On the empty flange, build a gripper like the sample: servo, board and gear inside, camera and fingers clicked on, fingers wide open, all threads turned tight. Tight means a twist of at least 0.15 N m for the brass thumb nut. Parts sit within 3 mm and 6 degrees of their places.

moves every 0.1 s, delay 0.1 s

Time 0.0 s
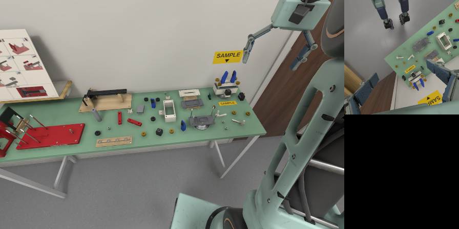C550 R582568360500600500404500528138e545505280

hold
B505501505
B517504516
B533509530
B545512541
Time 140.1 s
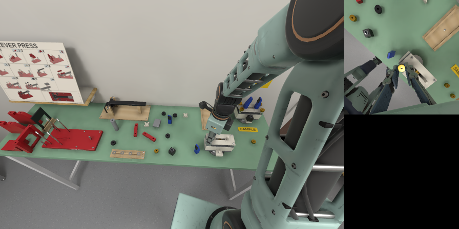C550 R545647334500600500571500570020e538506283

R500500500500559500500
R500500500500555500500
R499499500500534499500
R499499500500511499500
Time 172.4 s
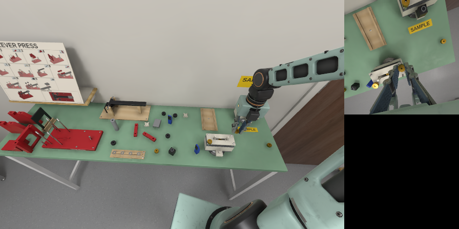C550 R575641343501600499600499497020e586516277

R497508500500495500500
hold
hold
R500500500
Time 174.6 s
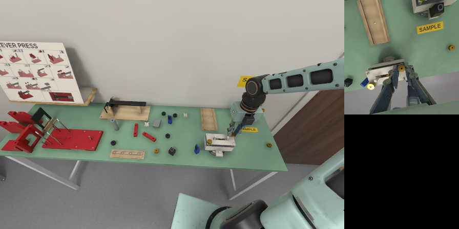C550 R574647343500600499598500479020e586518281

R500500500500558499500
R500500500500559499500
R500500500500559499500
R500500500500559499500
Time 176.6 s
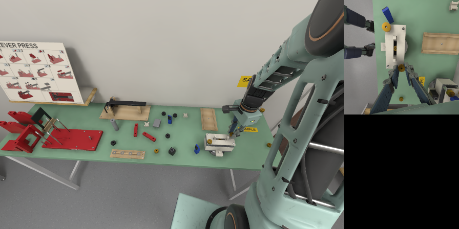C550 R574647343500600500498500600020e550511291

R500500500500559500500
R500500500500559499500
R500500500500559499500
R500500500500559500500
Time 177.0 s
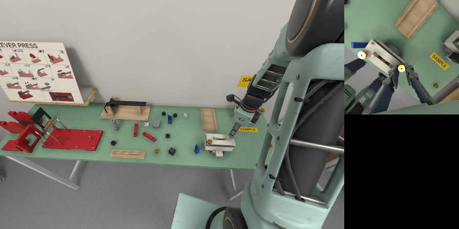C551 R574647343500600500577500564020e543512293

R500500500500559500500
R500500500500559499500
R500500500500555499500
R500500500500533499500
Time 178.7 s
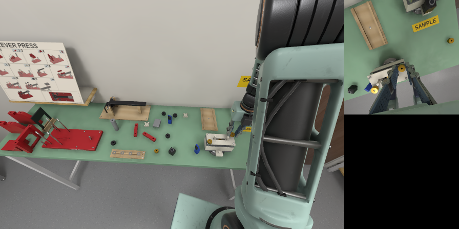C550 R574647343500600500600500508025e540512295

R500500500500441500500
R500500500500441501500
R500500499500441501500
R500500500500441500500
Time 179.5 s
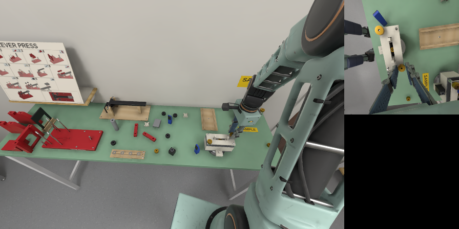C550 R574647343501600500470500595025e553511290

R500500500500442500500
R500500500499441500500
R500500500499440500500e518501495
R500500500500440501500
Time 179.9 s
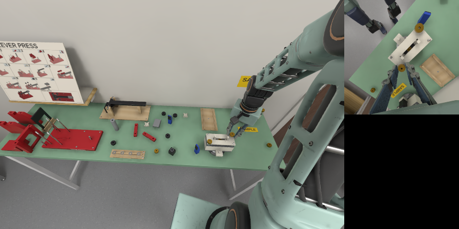C550 R574647343501600500412501547025e557511289

R501500500500442501500
R500500500500441500500
R500500500500441500500
R500500500500441500500
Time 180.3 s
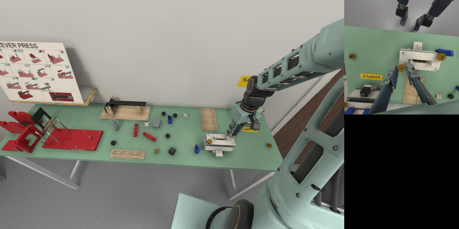C551 R574647343501600500414501449025e566511286

R500500500500441500500
R500500500500440500500
R500500500500442500500
R500500500500441500500
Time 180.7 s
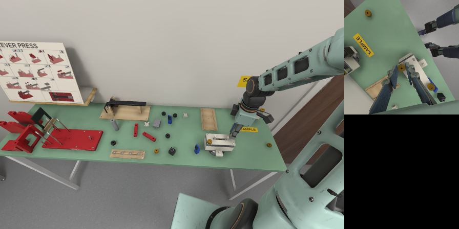C550 R574647343501600500486500401025e573513284

R500501500499442500500
R500501500500440500500
R500500500500441501500
R500500499500441501500
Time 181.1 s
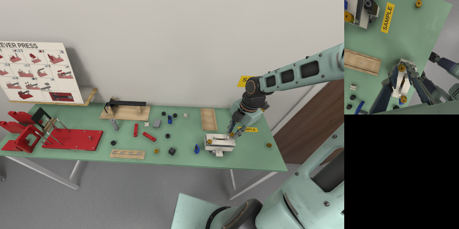C551 R574647343501600500560499420025e579515282

R500500500500441500500
R500500500500446500500
R500500500500466500500
hold
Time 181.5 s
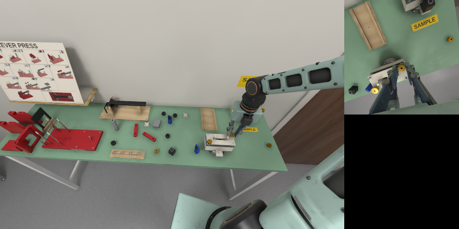C550 R574647343501600499600499494025e588519280

hold
R499500500500500500500
R500500500500500500492
hold
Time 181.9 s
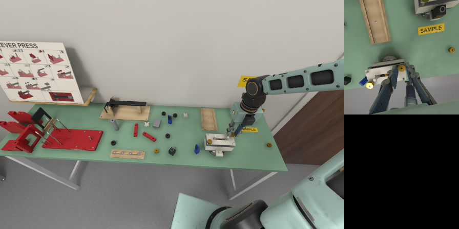C550 R574647343501600500600499505025e589520279

hold
hold
R500500500500504500500
R500500500500525500500
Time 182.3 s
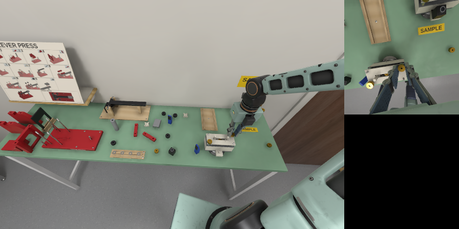C550 R574647343501600500600499505021e589520279

R500500500500547500500
R500500500500557500500
R500500500500560500500
R500500500499560500500
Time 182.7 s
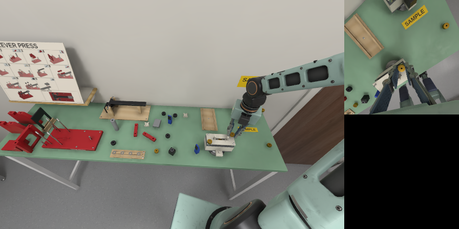C550 R574647343500600500580500439021e581516282

R500500500499559499500
R500500500500558499500
R500500500500559499500
R500500500500558500500
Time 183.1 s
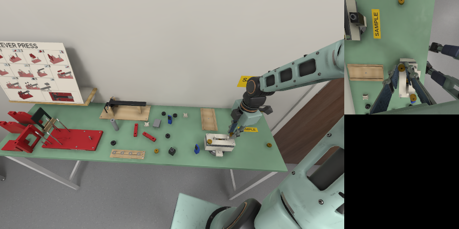C550 R574647343500600500512500401021e574513284

R500500500500558500500
R500500500500560500500
R500500500499559500500
R500500500499559500500
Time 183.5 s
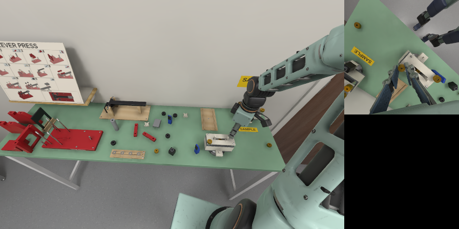C550 R574647343500600500423500436021e565511286

R500500500500559499500
R500500500500559499500
R500500500500559500500
R500500500500558500500
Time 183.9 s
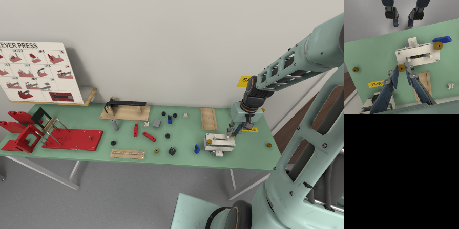C550 R574647343500600500402500521021e559511288

R500500500500559500500
R500500500500559500500e489500503
R500500500500558500500
R500500500500558500500
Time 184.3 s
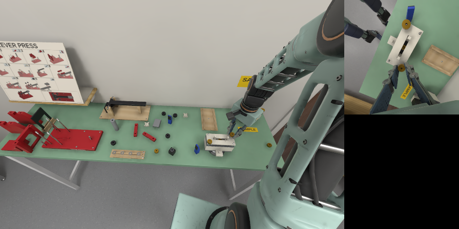C550 R574647343500600500455500590021e553511290

R500500500500559499500
R500500500500560499500
R500500500500559500500
R500500500500559500500
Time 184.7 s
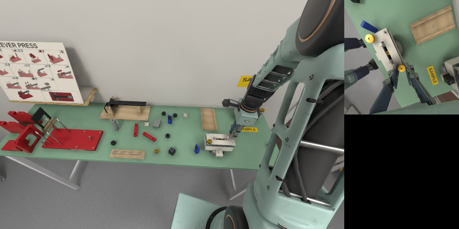C550 R574647343500600500542500591021e547511292

R499500500500558500500
R499500500499559500500
R499500500499559500500
R499500500500558499500
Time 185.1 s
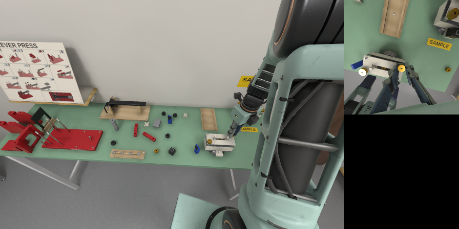C550 R574647343500600500597501524021e540513295

R499500500500554499500e486503504
R499500500500534500500
hold
hold
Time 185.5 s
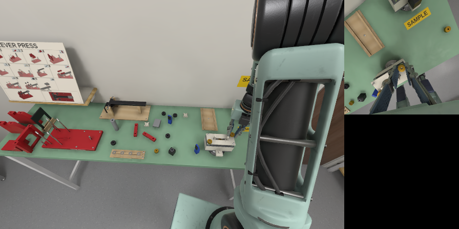C551 R574647343500600500592500461021e536514296

R499500500500500500500
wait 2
R499500500500499500510
R499500500500499500504
R500500500500496500500
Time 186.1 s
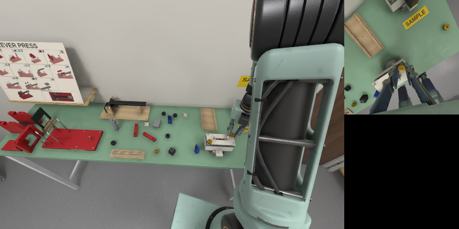C550 R574647343500600500592500461022e536514296

R501500500500475500500
R500500500500452500500
R500500500500443500500
R500500500500442500500
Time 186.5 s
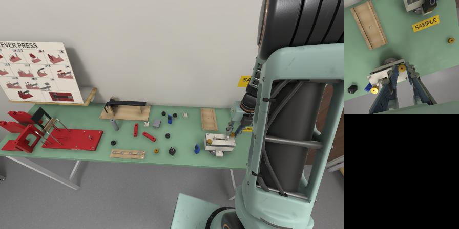C550 R573647343500600500600500508025e540512294

R501499500500441500500
R501500499499440500500
R500500500499441501500
R500500500500441501500
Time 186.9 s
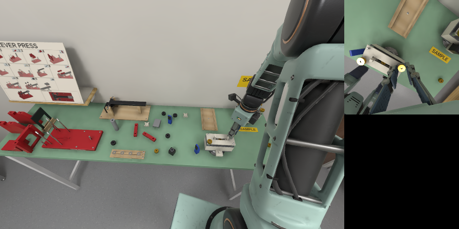C550 R574647343501600500565500576025e545511293

R500500500500442500500
R500500500500441500500
R500500500500441501500
R501500500500442501500
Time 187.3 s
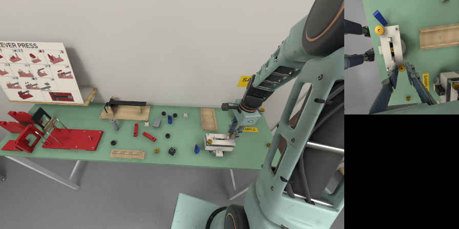C550 R574647343501600500470500595025e553511290

R500500500500440500500
R500500500500440500500
R500500500500441500500
R500500500500441500500
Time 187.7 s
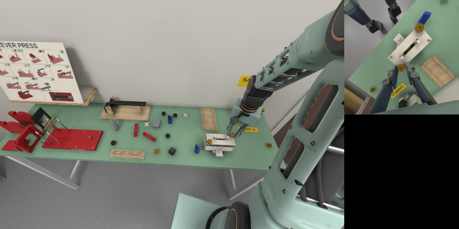C550 R574647343501600500407501536025e559511288

R500501500500442500500
R500501500500442501500
R500500500500441501500
R500499500500441500500
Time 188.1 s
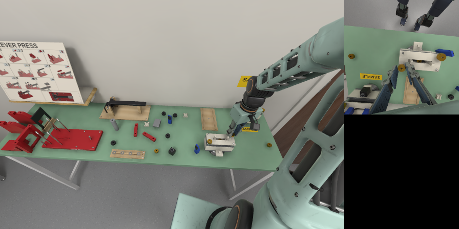C550 R574648343500600500414500449025e566512286

R500500499500441500500
R500501500500441500500
R500500500500441500500
R500500500500442500500e520505494
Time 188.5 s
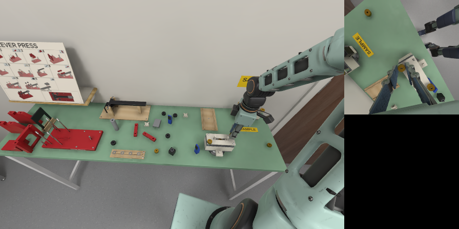C550 R574648343500600500485500401025e573513284

R500500500500441500500
R500500500500441500500
R500500500500440500500
R500500500500442500500
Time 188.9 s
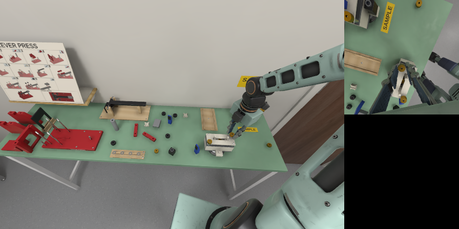C550 R574648343501600499568499427025e582516282

R500501500500441501500
R500501500500446501500
R500500500500467500500
R500500500500489500500
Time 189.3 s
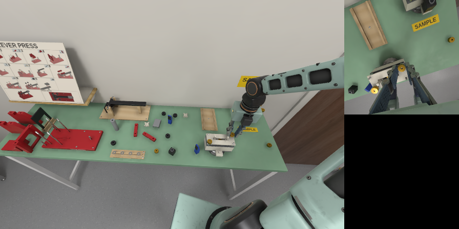C550 R574648343500600500600500501025e590520280

R499500500500498500500
R500500500
R500500500500500500491
hold
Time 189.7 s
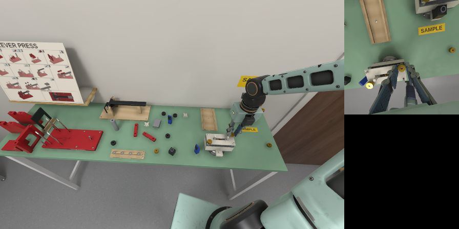C550 R574648343501600500600499505023e590520280

hold
hold
R500500500500505500500
R500500500500525500500
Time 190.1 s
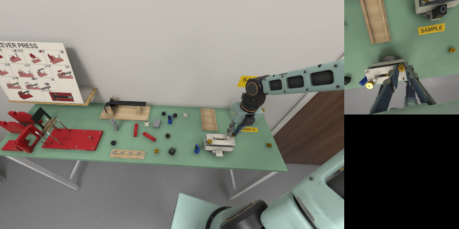C550 R574648343501600500600499502020e590520280

R500500500500547500500
R500500500500557500500
R500500500500559499500
R500500500499559499500
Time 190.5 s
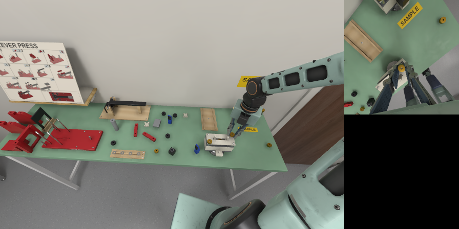C550 R574648343500600500572500431020e581516282

R500500500499559500500
R500500500500559500500
R500500500500559499500
R500500500500560499500
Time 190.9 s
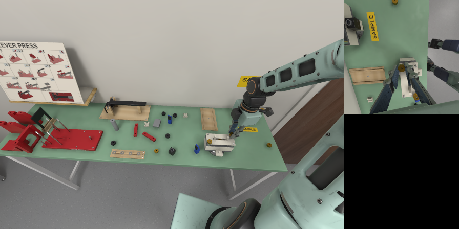C550 R574648343500600500491500400020e573513284

R500500500500560500500
R500500500500559500500
R500500500499558500500
R500500500499559500500
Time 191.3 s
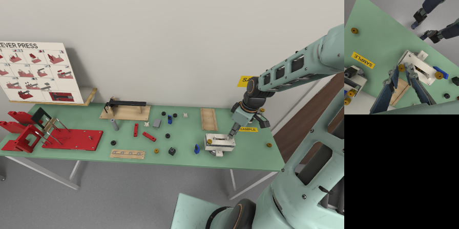C550 R574648343500600500423500437020e567512286

R500500500500558499500
R500500500500560499500
R500500500500559500500
R500500500500559500500
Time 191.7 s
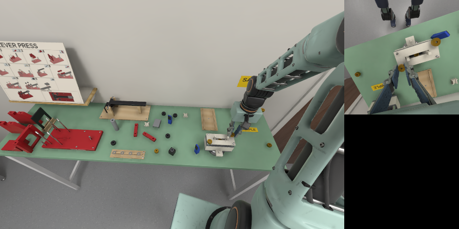C550 R574648343500600500402500520020e560511288

R500500500500560500500
R500500500500558500500e489500503
R500500500500559500500
R500500500500560500500
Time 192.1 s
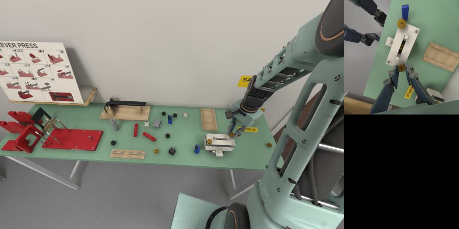C550 R574647343500600500465500594020e553511290

R500500500500559500500
R500500500500559499500
R499500500499558499500
R500500500500559500500
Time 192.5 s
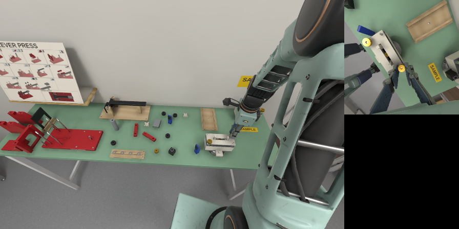C550 R574647343500600500541500591020e548511292

R500500500500559500500
R499500500500559500500
R499500500500559500500
R499500500500559500500
